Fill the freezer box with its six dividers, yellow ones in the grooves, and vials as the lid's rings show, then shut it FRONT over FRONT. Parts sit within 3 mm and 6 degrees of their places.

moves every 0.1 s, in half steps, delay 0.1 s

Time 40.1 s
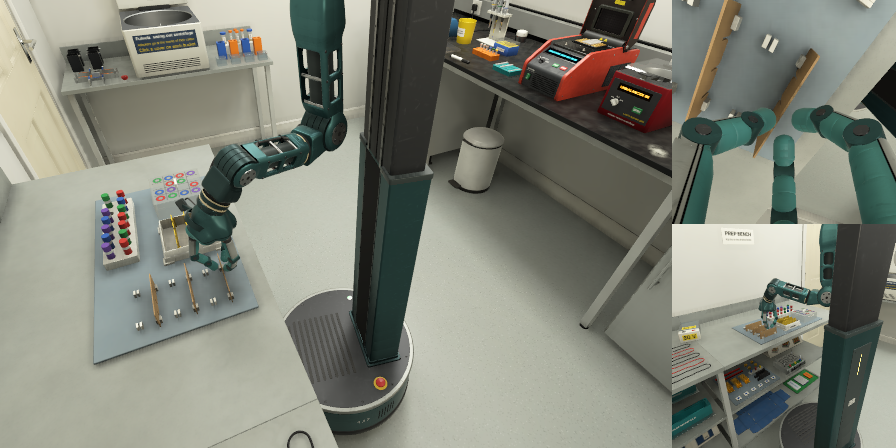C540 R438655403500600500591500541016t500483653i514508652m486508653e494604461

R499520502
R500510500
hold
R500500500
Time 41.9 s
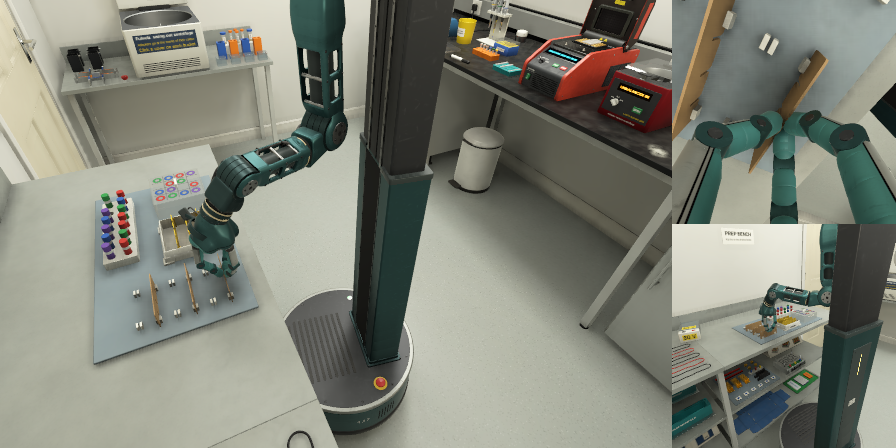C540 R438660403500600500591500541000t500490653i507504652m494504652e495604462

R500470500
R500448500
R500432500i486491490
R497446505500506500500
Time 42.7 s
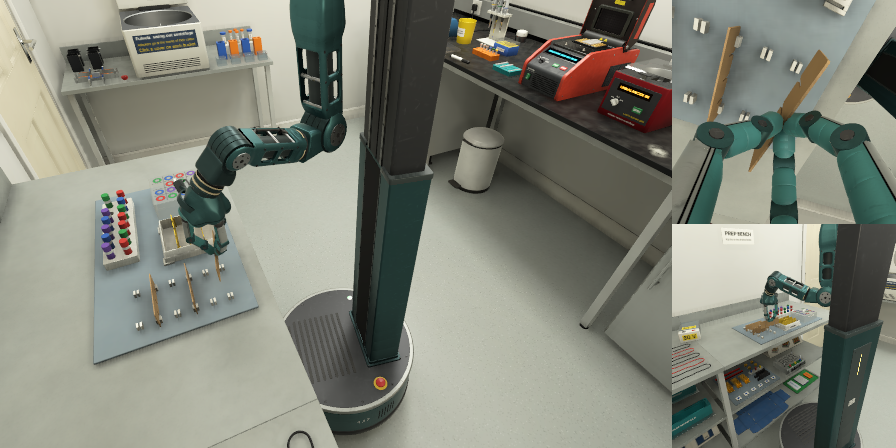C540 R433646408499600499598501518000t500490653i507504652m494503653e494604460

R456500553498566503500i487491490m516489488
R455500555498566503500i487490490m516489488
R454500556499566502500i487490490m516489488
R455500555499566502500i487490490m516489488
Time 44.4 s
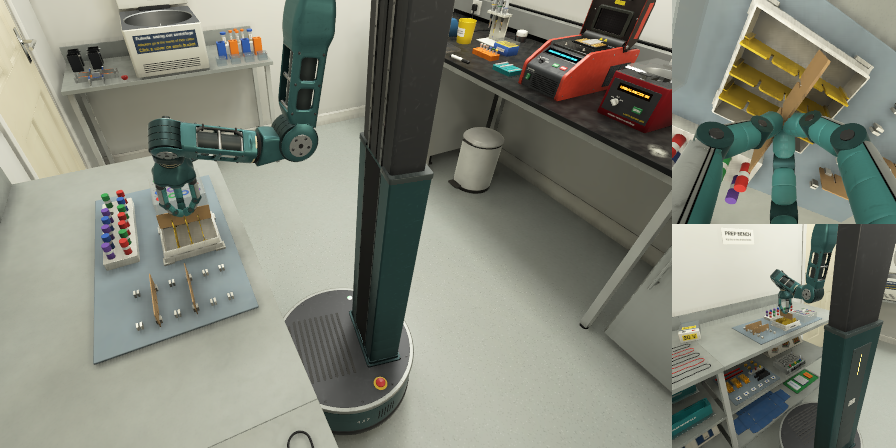C540 R407647440493600500541503409000t500490653i507504652m494503652e478603450

R500508500497498505500i488489491m516487488
R500512500i488489491m516487488
R500516500i489489491m516487488
R500518500i489489491m516487488
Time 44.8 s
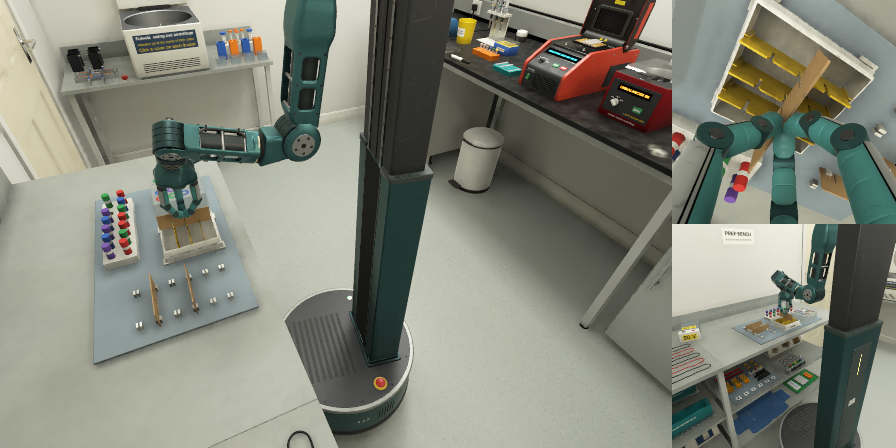C540 R407649440490600498542503409000t500490653i507504652m494503652e479603451

R500516500i489489491m516487488
R502510501i489488491m516487488
R503506502i489488491m516487488
R502508501i489488491m516487488
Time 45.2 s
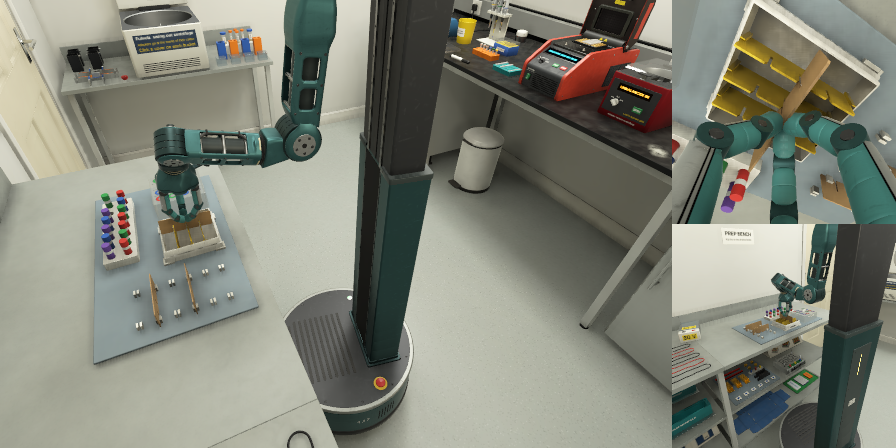C540 R407652440491600498542503409000t500490653i507504652m494503652e480603451

R500510500501500498500i489488491m516487488
R497512498503498495500i489488492m516487488
R495514497504498493500i489488492m516487488
R495512497502500492500i489488492m515486488
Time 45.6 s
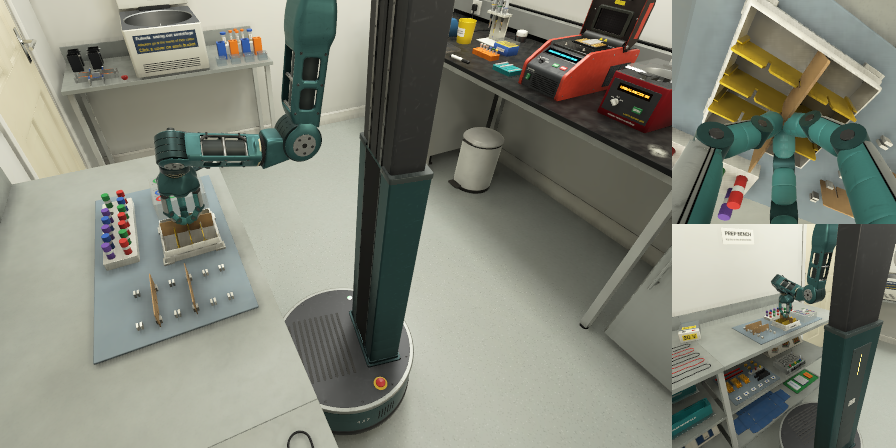C540 R407654440493600500542503409000t500490653i507504652m494503652e478603450

R497508498501500494500i489488491m515486488
R498504499i489488491m515486488
Ri490488491m515486488
Ri490488491m515486488
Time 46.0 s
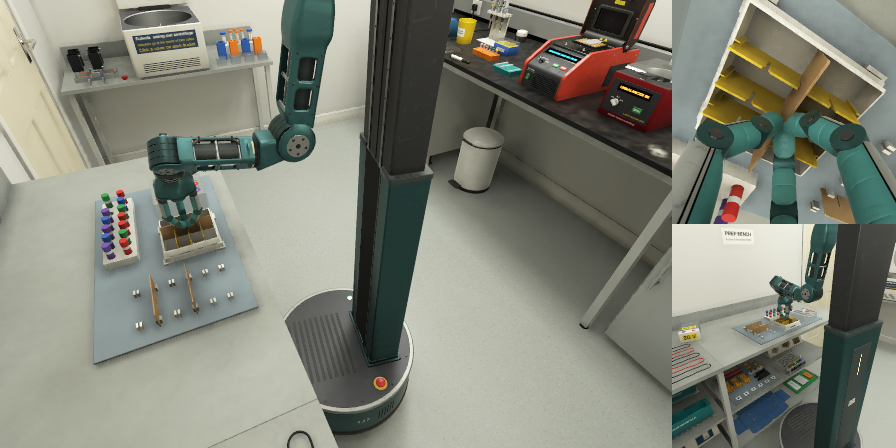C540 R406656440497600501542502409000t500490653i507504652m494503652e476603449

Ri490488492m515486488
Rt500511494i492492494m512490491
Rt500504498i497497498m504496497
Rt500499500i501500500m499500500
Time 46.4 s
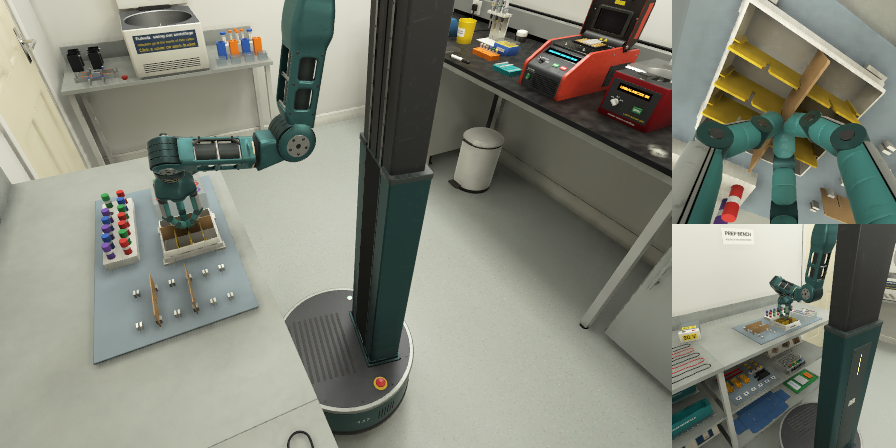C540 R406656440496600501542502409000t500490653i507504652m494503652e476603449

R502498501t500499500
Rt500499500i502501500m499501500
R499500502t500498499m498501499
R500498500t500495499i505503499m494504499
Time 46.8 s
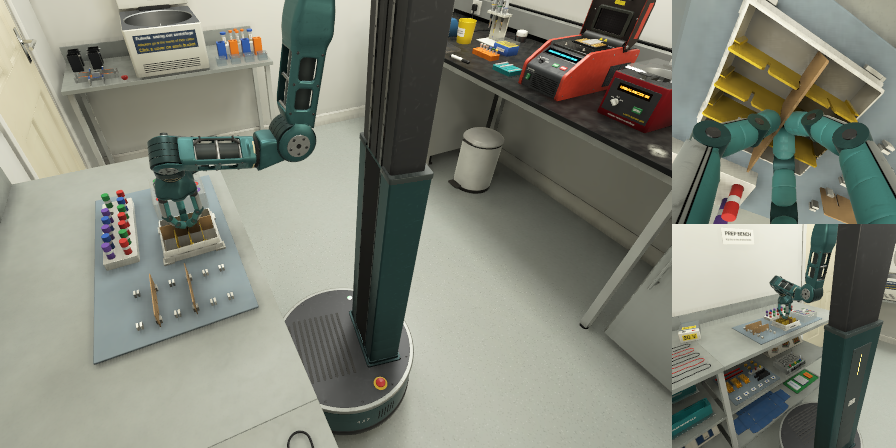C540 R407656440496600501542502409004t500487654i509505652m492504653e477603449

R498490499t500494499i506503500m493504500
R500482496500496500500t500498500
R506486483501484498500i502501501m498501501
R511496467501468498500
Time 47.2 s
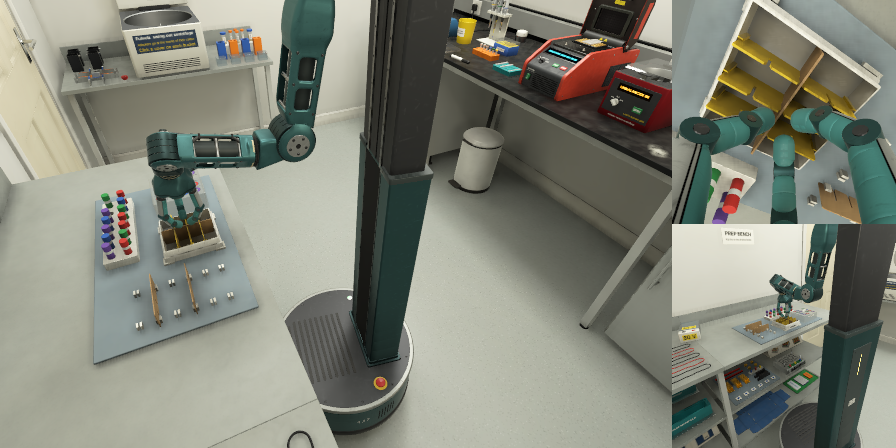C540 R407653439496600501545502411017t500483653i514508652m486508652e476603449

R516500451501452498500
R519500439500440500500
R521500435500434500500
R522500434501432498500
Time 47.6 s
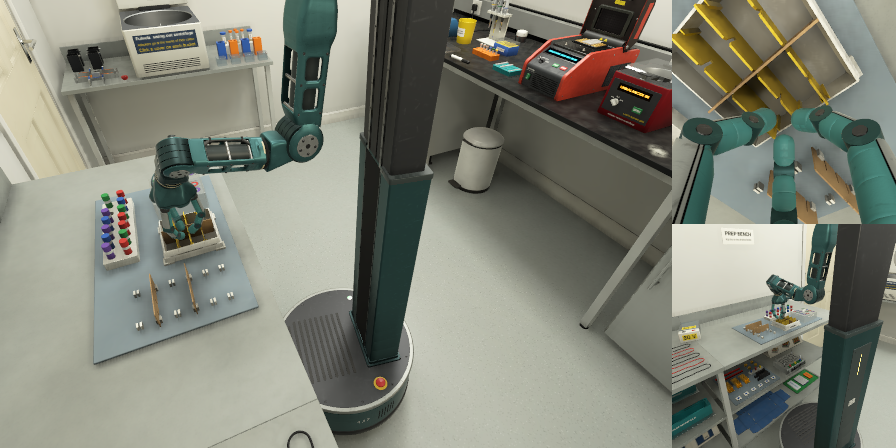C540 R410653428497600501575503434016t500484653i514508653m486508653e480603450

R520500433501434498500
R519500434499434497500
R521500435499434497500
R521500435498434499500
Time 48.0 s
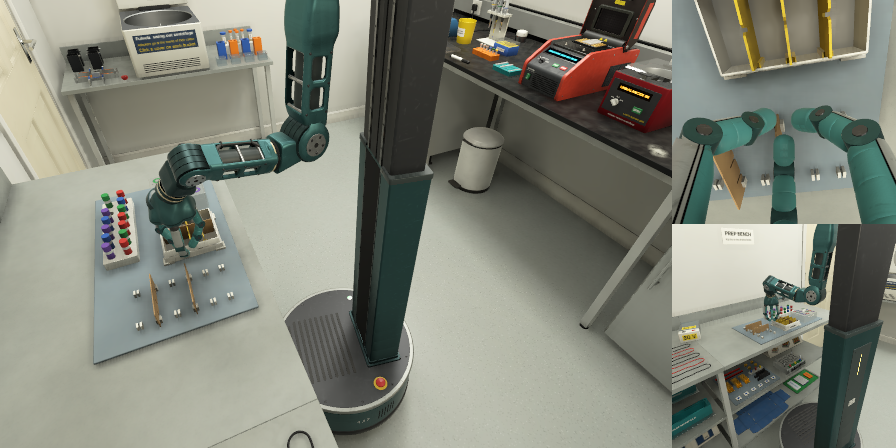C540 R415653413499600501598502480016t500484653i514508653m486508653e483604450

R520500433498434499500
R521500435499438497500
R516500447499448497500
R509504461498460499500
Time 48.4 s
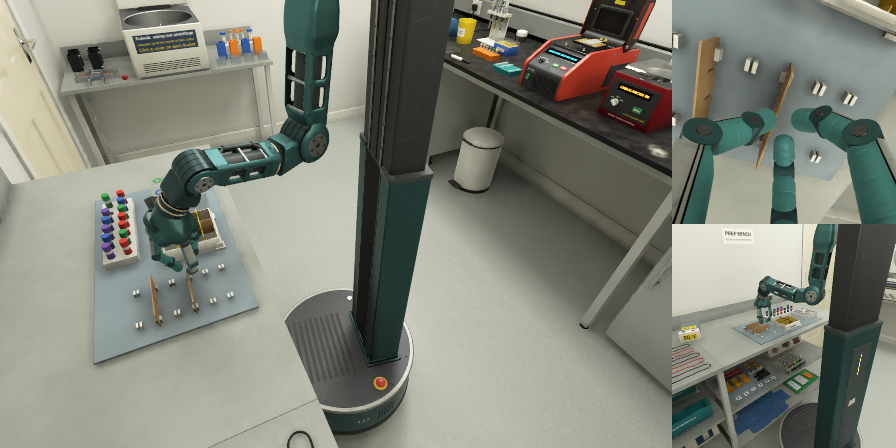C540 R419653399500600501596500527016t500484653i514508653m486508653e483604449

R505518480498478499500
R504532493
R503530499
R502522501500500500500
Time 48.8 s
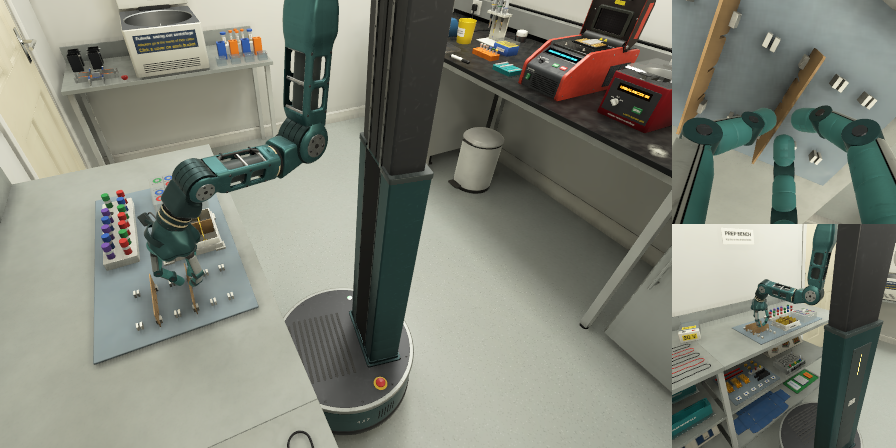C540 R421658395500600500591500541016t500484653i514508653m486508653e483604448

R499512502
hold
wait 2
Rt500506500i495497500m505497500
hold
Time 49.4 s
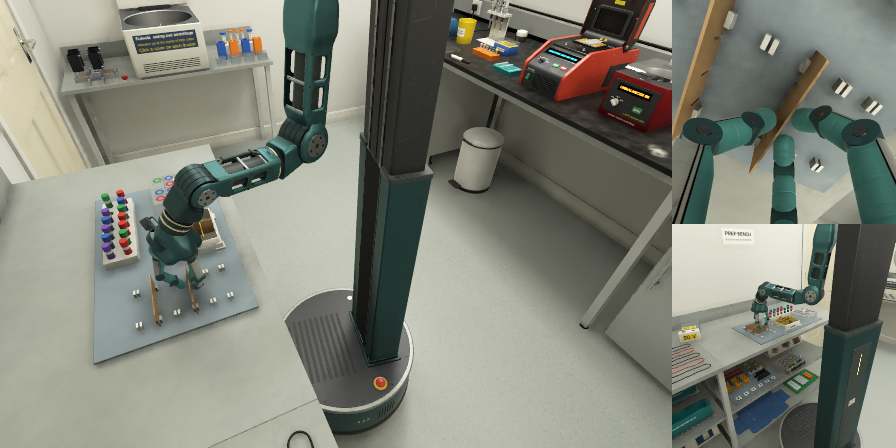C540 R420660395500600500591500541016t500484653i514508653m486508653e483604449

R500502500t500506500i495497500m505497500
Rt500506499i495497499m506497499
Rt500501499i499499499m506497499
Rt500504498i495497497m505497497
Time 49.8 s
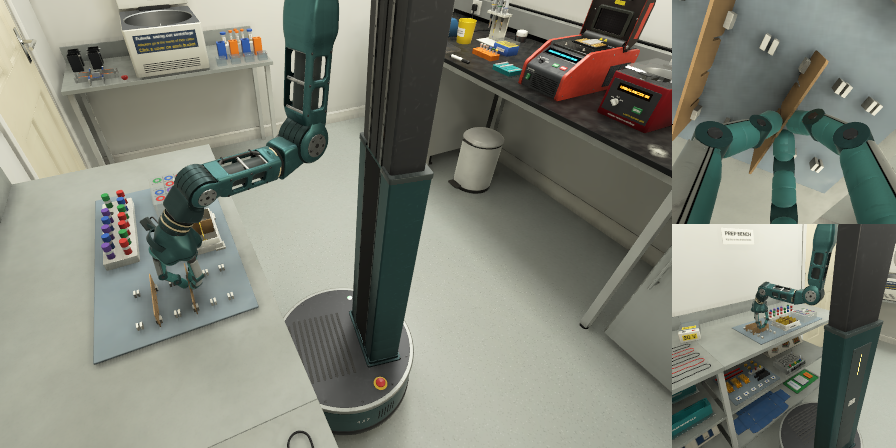C540 R420660395500600500591500541005t500490653i509505653m491505653e483604449

Rt500509495i489494493m510494493
R500500500t500515492i485491490m514492489
Rt500515492m515491490
R500496500i486492491
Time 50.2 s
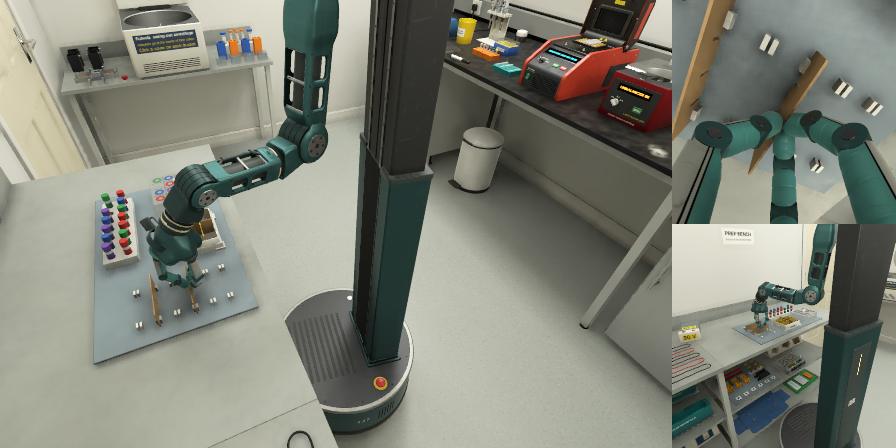C540 R420660395500600500591500541000t500490652i507504651m494504652e483604449

R502486501t500514493m514492491
R502470501i487492492
R500446500
R500432500
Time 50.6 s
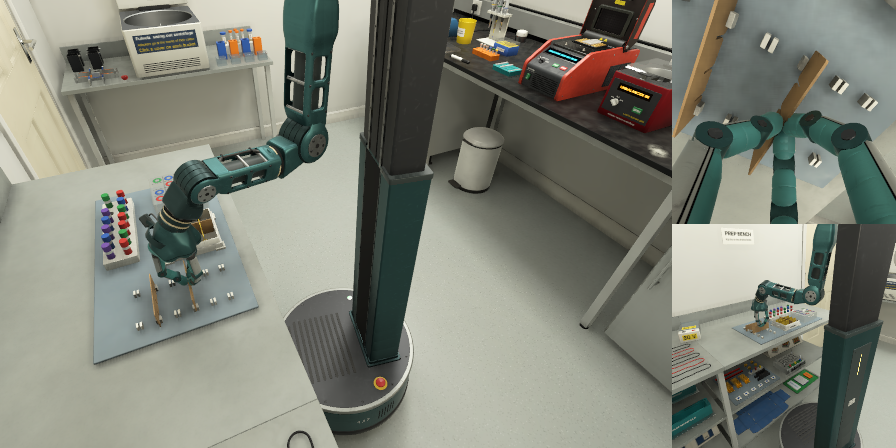C540 R421656395500600500591500541000t500490653i506504651m494504652e483604448

R500448504500506500500
R495472511500514500500i487491492m513491491
R492488525499532502500i488491492m513491491
R488496542499550502500t500514492i488491491m513491490
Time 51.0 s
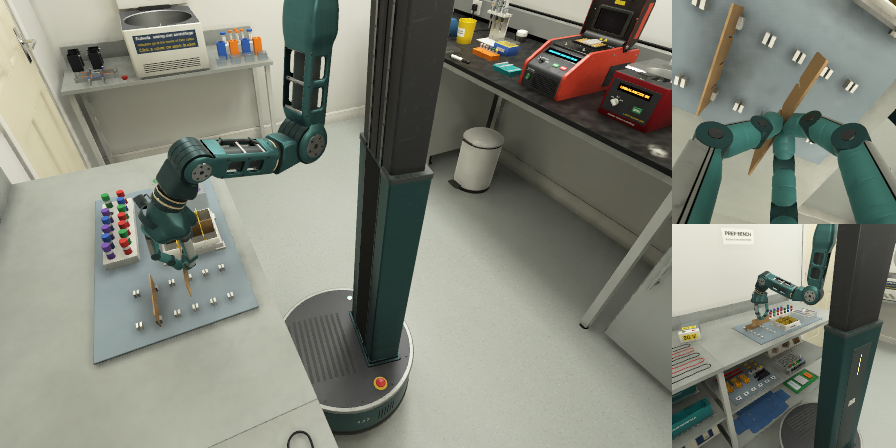C540 R420646397500600500594500533000t500490653i506504652m494504652e483603448

R487500553496562502500i485492490m515491490
R485502556498566503500
R485502556499566502500
R486500554499566502500
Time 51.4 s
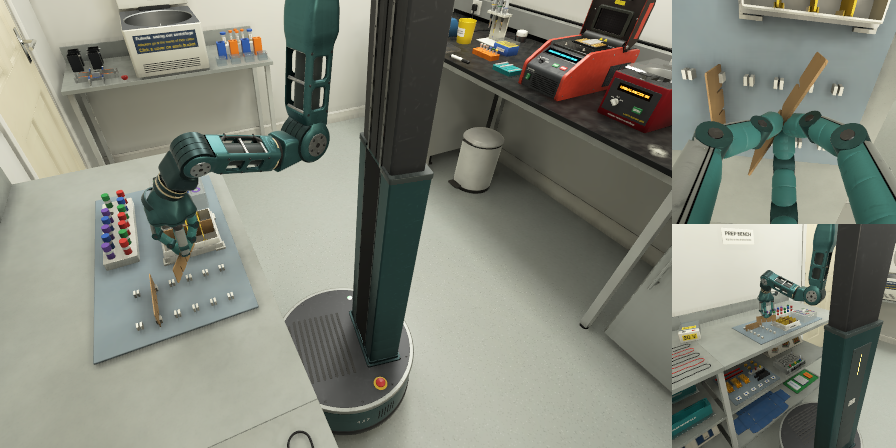C540 R417646407498600498600502493000t500490652i506504651m494504652e484604450

R486500554499566502500
R483500555498566503500
R485500556498566503500
R486502554499566502500
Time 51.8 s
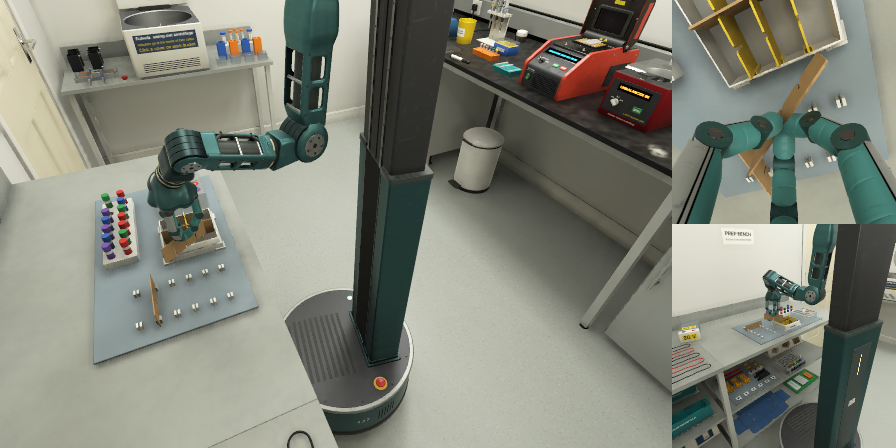C540 R413646420494600498580503441000t500490652i506504651m494504652e482604450

R485504552499564502500
R485506547499556502500
R491504534500540500500
R496502518500522500500
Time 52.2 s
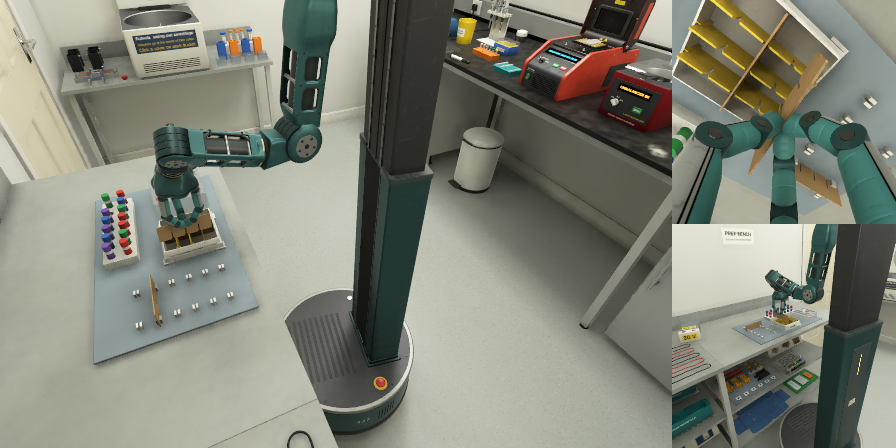C540 R410647431493600499546503411000t500490652i506504651m494504652e478603449

hold
R500500500502502501500
hold
R500500500
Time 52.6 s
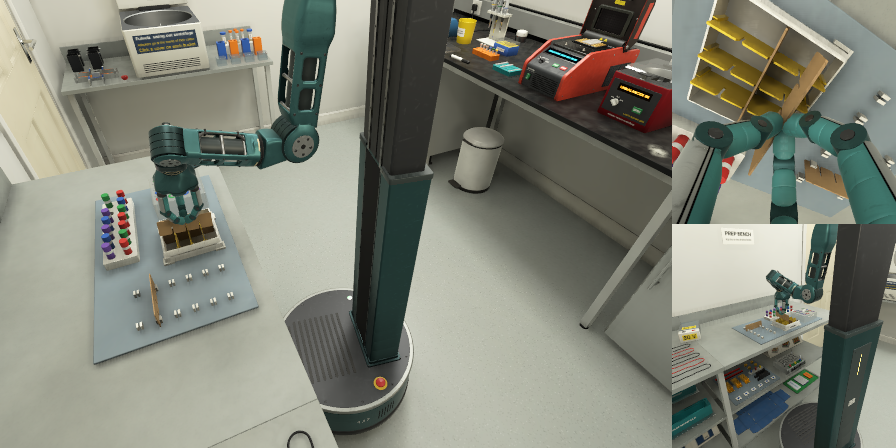C540 R410647433492600500540503409000t500490652i506504651m494504652e478603449

hold
R500504500501500498500
R500508500503500499500
R500514500
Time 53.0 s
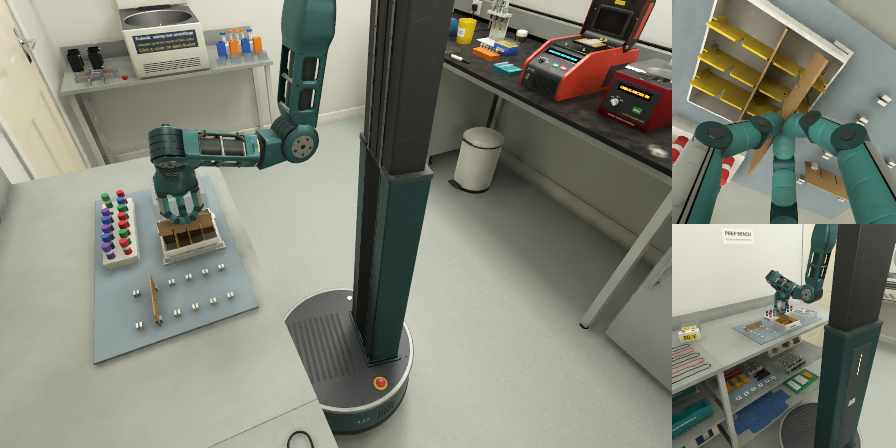C540 R410648433493600501540504409000t500490652i506504651m494504652e478603448

R500518500
R500518500
R502514501
R502510501
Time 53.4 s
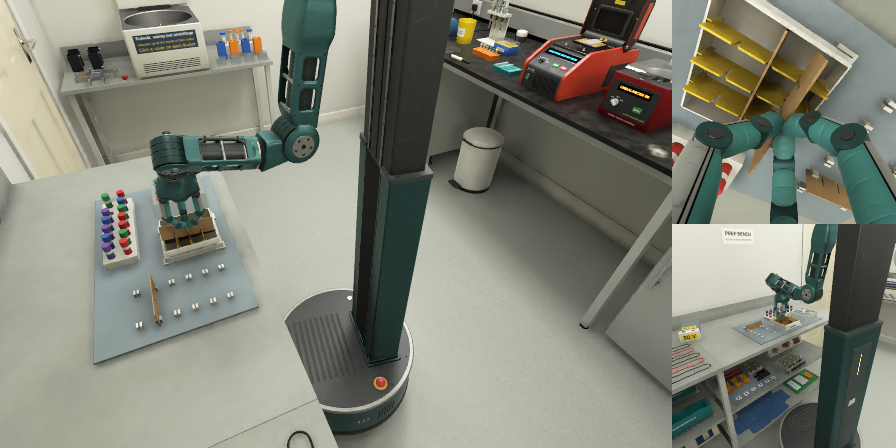C540 R410651433492600501540504409000t500490652i506504651m494504652e478603449

R503508502
R502508501501500498500
R500510500502500497500
R497512498501500494500
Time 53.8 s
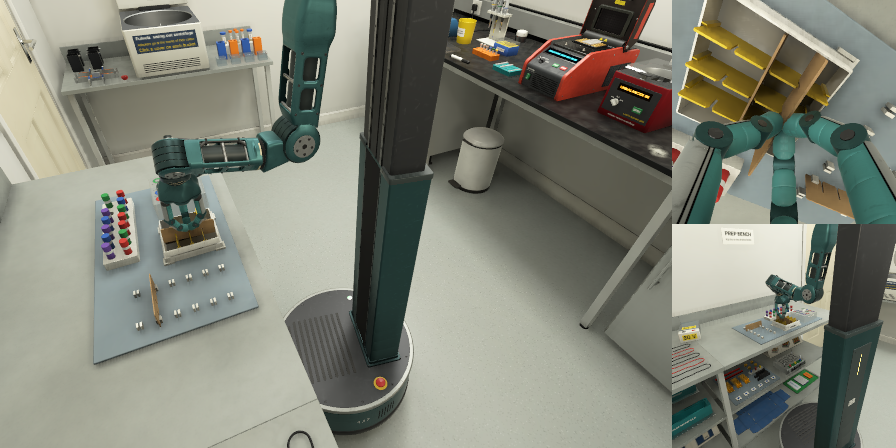C540 R411653433493600502540504409000t500490652i506504651m494504652e479603449

R495514497502500492500
R495512497504500493500
R497508498503500495500
R498504499
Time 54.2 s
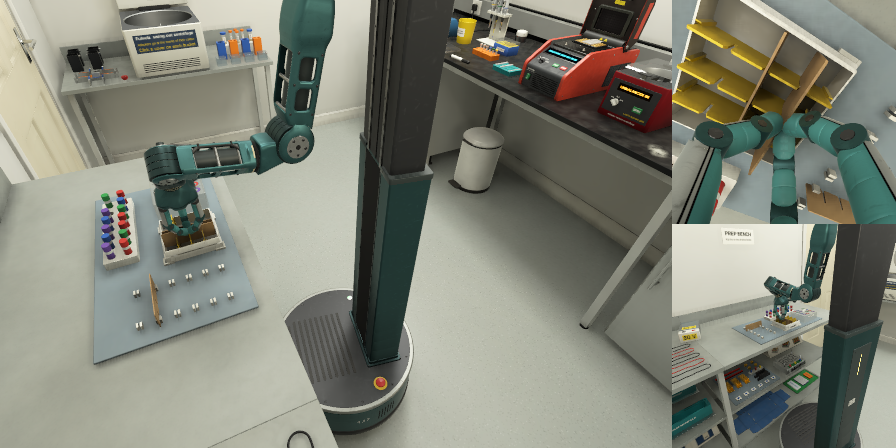C540 R410656433498600504541505409000t500490652i506504651m494504652e475602447

hold
R502500501
hold
hold
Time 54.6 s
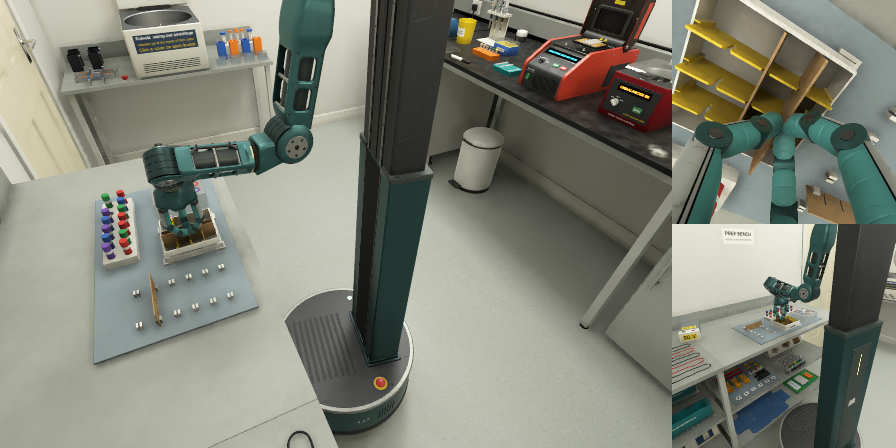C540 R410656433499600504541504409000t500490652i506504651m494504652e475602447

hold
Rt500507497i492496496m508496496
R500498500t500499500i499500500m501500500
Ri501500500m499500500
Rt500499499i501501499m499501499
Rt500499499i502501499m498501499
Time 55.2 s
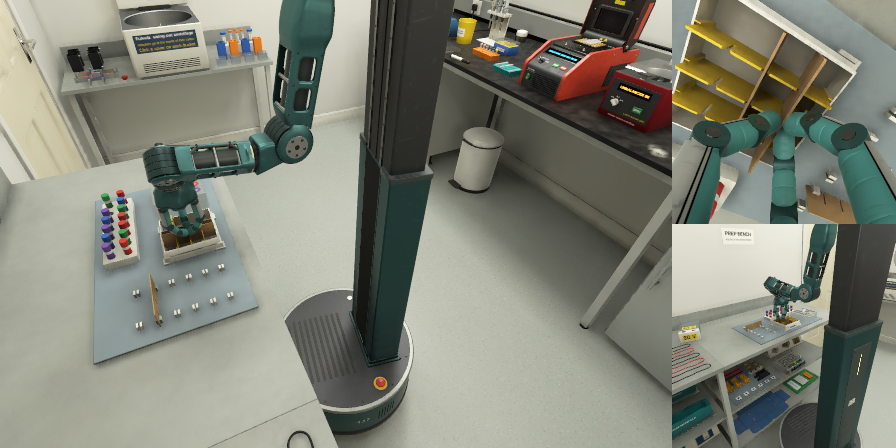C540 R410656433499600504541504409004t500488653i508504652m492504652e475602447

R500498500t500498500i502501500m498501500
R500490500t500495500i506503501m494504501
R500482496500496500500t500496500
R497486482500482500500t500498500
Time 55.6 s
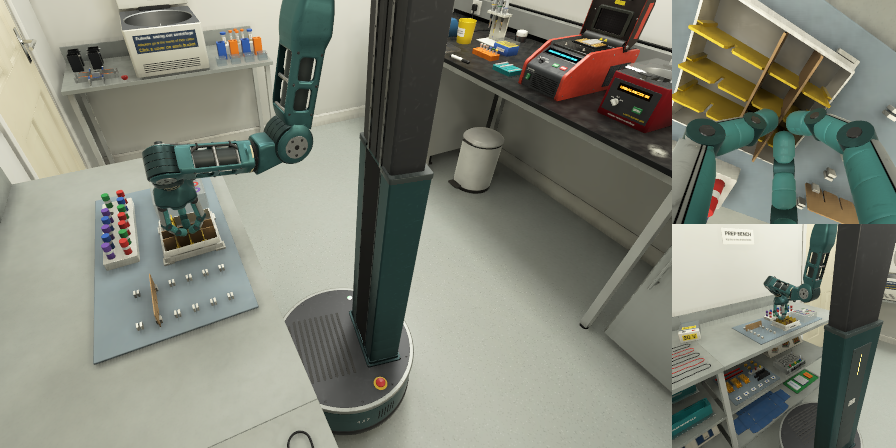C540 R410654432499600504542504409014t500483653i512507652m488507652e475602447

R495494466498468499500
R492498451499452497500t500501500
R491500438499440497500
R491500434498434499500
